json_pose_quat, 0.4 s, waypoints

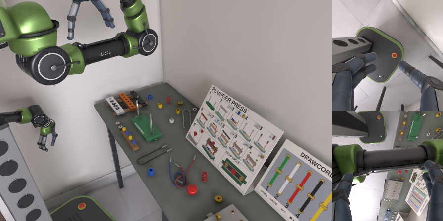R 246 -226 1415, 1 0 -100, 100 0 1, 126, tips 0 -75 146, 12 74 147, -12 74 147. L 123 249 707, -23 0 -97, 89 41 -21, 40, tips 0 29 146, 12 -28 147, -12 -28 147. Base. Camera -198 -1006 1679, 58 59 -57, 70 -72 -4
{"right": {"position": [0.246, -0.226, 1.415], "rotation": [0.002, 0.707, 0.707, 0.003], "gripper": 0.126, "thumb": [0.000, -0.075, 0.146], "index": [0.012, 0.074, 0.147], "middle": [-0.012, 0.074, 0.147]}, "left": {"position": [0.123, 0.249, 0.707], "rotation": [0.098, -0.541, -0.833, 0.063], "gripper": 0.040, "thumb": [0.000, 0.029, 0.146], "index": [0.012, -0.028, 0.147], "middle": [-0.012, -0.028, 0.147]}, "base": [0.000, 0.000, 0.000]}

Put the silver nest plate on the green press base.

{"right": {"position": [0.258, -0.223, 1.413], "rotation": [0.000, 0.707, 0.707, 0.000]}, "left": {"position": [0.129, 0.250, 0.705], "rotation": [0.100, -0.541, -0.833, 0.066], "thumb": [0.000, 0.029, 0.145], "index": [0.012, -0.028, 0.146], "middle": [-0.012, -0.028, 0.146]}, "base": [0.091, 0.014, -0.182]}
